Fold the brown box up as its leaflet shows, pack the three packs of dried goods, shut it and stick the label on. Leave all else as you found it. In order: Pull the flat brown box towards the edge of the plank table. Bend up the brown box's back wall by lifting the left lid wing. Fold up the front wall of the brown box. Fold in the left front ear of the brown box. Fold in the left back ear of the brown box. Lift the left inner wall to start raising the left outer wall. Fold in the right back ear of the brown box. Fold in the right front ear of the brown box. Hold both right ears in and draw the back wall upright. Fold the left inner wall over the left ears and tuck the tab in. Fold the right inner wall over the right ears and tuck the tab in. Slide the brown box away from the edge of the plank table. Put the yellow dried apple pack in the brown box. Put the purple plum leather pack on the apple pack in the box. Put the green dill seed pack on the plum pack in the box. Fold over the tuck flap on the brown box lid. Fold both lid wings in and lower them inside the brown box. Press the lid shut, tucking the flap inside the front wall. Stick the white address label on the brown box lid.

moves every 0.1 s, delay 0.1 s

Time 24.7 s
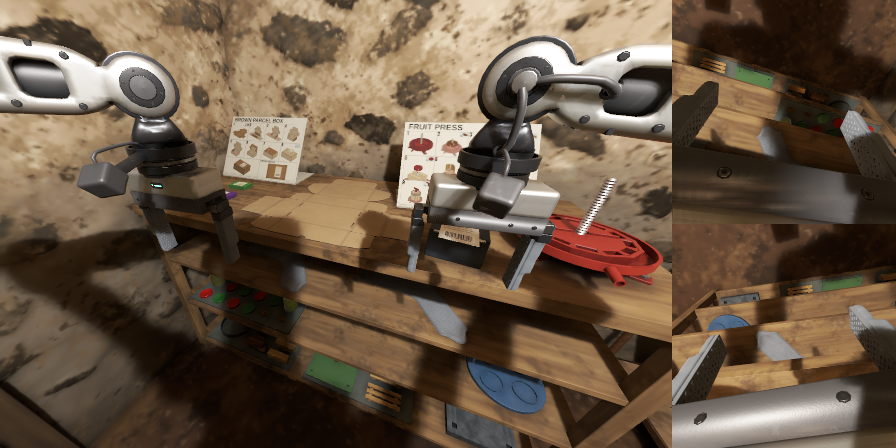C528 R540548313500600500404500528110e598503270 L446548326500600501404500529110e392491279 E516528

hold
R500498500 L500498500
R500494500e500494500 L500494500e500494500
R500488500e500488500 L500488500e500488500
R500483500e500483500 L500483500e500483500
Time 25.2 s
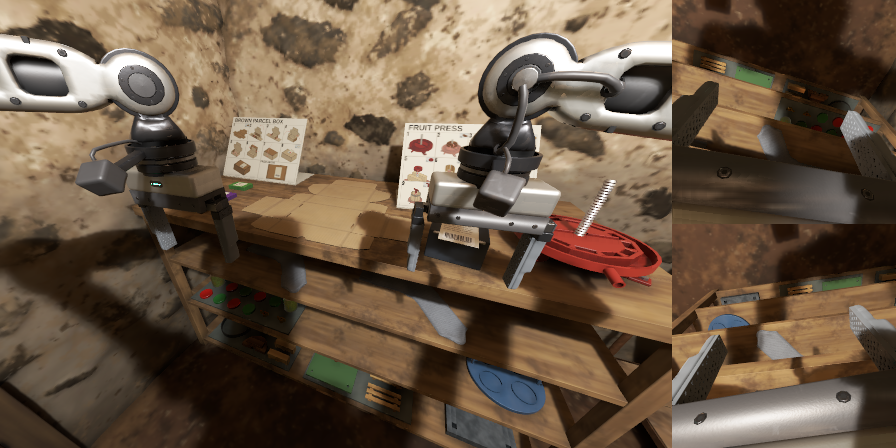C528 R540548313500600500404500528110e597504270 L446548326500600501404500529110e392492279 E516528

R500479500e500480500 L500479500e500480500
R500474500e499477500 L500475500e501478499
R500477500e499479500 L500477500e501479499
R500480500e500481500 L500480500e500481500
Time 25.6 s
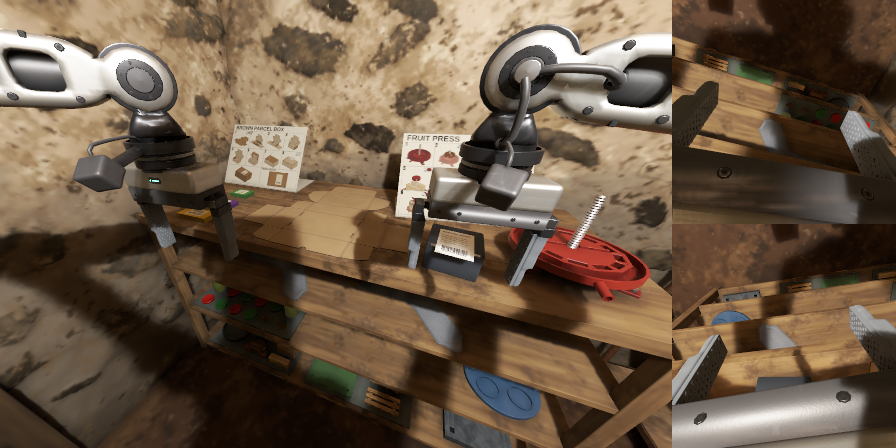C528 R540546313500600500404500528110e597504270 L446546326500600501404500529110e392492279 E516528

R500481500e500481500 L500481500e500481500
R500482500e500481500 L500482500e500481500
R500483500e500481500 L500482500e500481500
R500481500e500481500 L500481500e500481500
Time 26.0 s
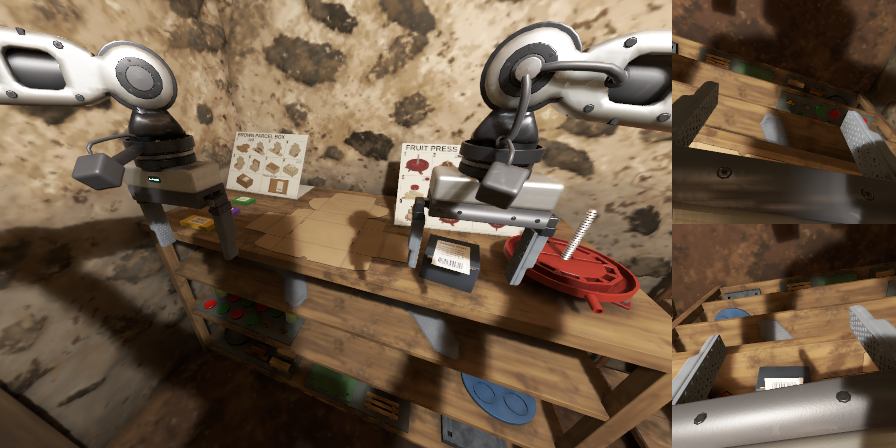C528 R540546313500600500404500528110e597504270 L447546326500600501404500529110e392492279 E516528

R500481500e500481500 L500482500e500481500
R500481500e500481500 L500481500e500481500
R500482500e500482500 L500482500e500481500
R500482500e500482500 L500482500e500481500
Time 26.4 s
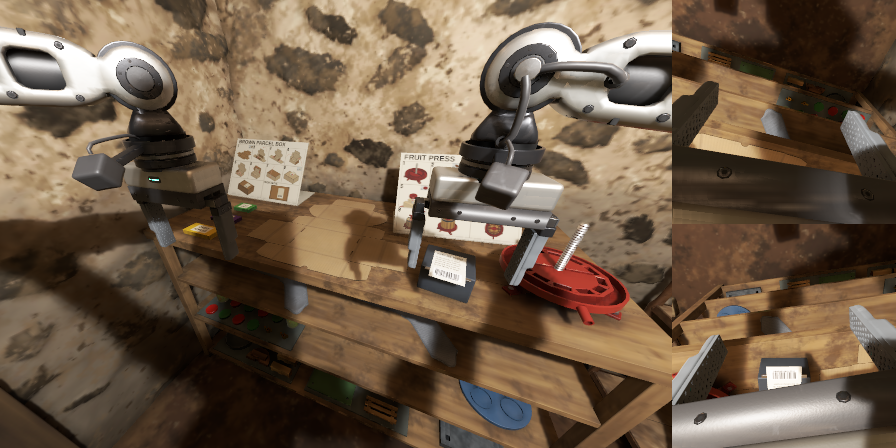C528 R540546313500600500404500528110e597504270 L446546326500600501404500529110e392492279 E516528

R500482500e500481500 L500481500e500481500
R500481500e500481500 L500480500e500481500
R500481500e500481500 L500481500e500481500
R500481500e500481500 L500482500e500481501
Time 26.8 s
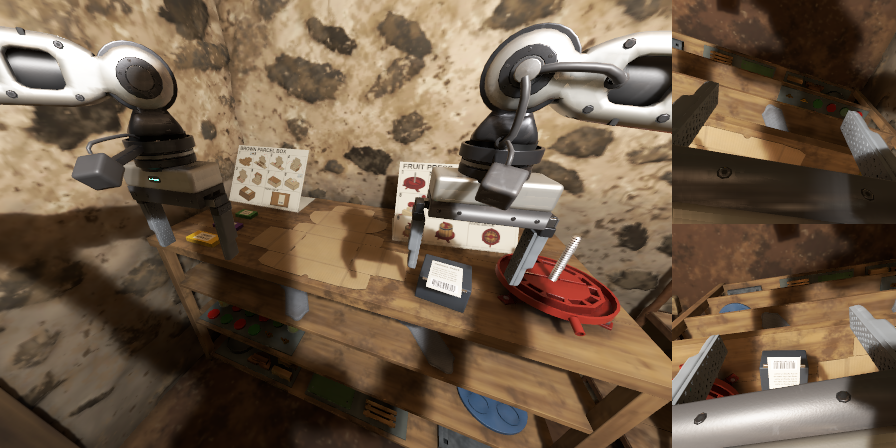C528 R540546313500600500404500528110e597504270 L446546326500600501404500529110e392492278 E516528

R500481500e500481500 L500482500e499481501
R500484500e501482500 L500484500e499481501
R500489500e501485500 L500489500e499484501
R500495500 L500495500
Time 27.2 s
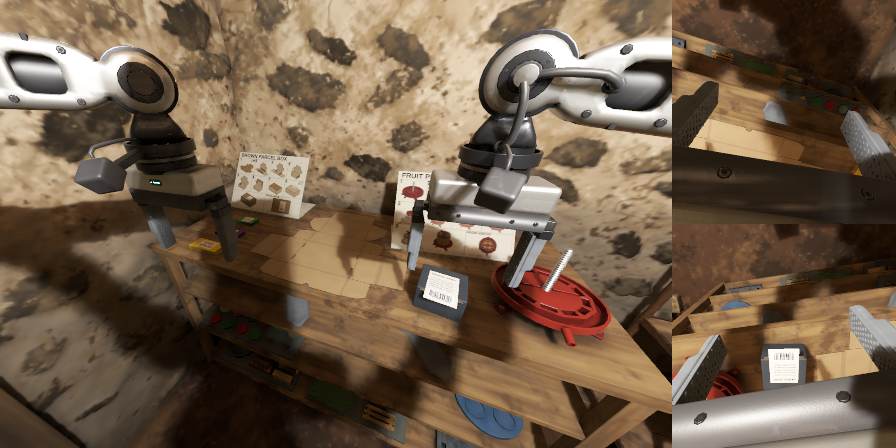C528 R540548313500600500404500528110e597504270 L446548326500600501404500529110e392492279 E516528

hold
hold
hold
hold
hold
